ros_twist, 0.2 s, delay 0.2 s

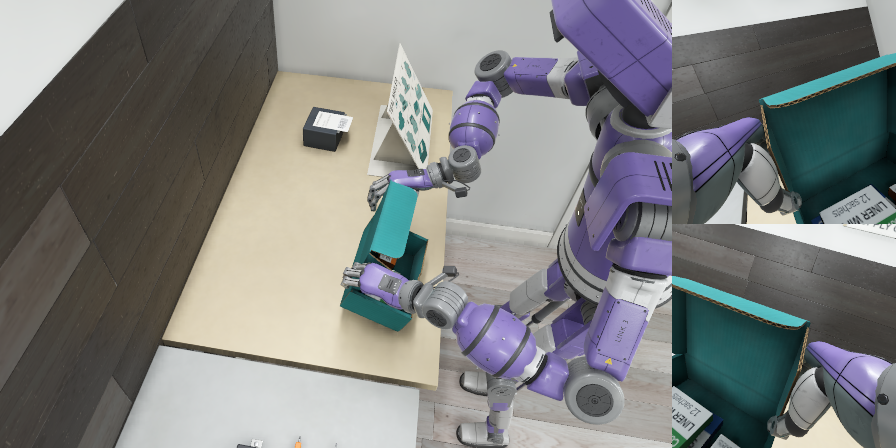R 459 -45 172, 42 31 -85, 90 1 44, 50, tips 14 14 124, 21 77 125, 4 80 125, -13 80 122. L 479 179 175, 38 -37 -85, -88 15 -46, 50, tips 15 -13 124, 21 -77 125, 4 -79 125, -13 -80 122. Base. Camera 443 848 1147, 10 -64 -76, -99 -17 1

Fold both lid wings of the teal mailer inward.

right_twist: {linear: {x: 0.001, y: 0.000, z: 0.002}, angular: {x: 0.00, y: -0.03, z: 0.02}}
right_gripper: {position: 0.050}
right_thumb: {thumb_x: 0.000, thumb_y: 0.000, thumb_z: 0.000}
right_index: {index_x: 0.000, index_y: 0.000, index_z: 0.000}
right_middle: {middle_x: 0.000, middle_y: 0.000, middle_z: 0.000}
right_ring: {ring_x: 0.000, ring_y: 0.000, ring_z: 0.000}
left_twist: {linear: {x: 0.000, y: 0.000, z: 0.000}, angular: {x: 0.00, y: 0.00, z: 0.00}}
left_gripper: {position: 0.050}
left_thumb: {thumb_x: 0.000, thumb_y: 0.000, thumb_z: 0.000}
left_index: {index_x: 0.000, index_y: -0.005, index_z: 0.000}
left_middle: {middle_x: 0.000, middle_y: 0.000, middle_z: 0.000}
left_ring: {ring_x: 0.000, ring_y: 0.000, ring_z: 0.000}
cmd_vel: {linear: {x: 0.000, y: 0.000}, angular: {z: 0.00}}
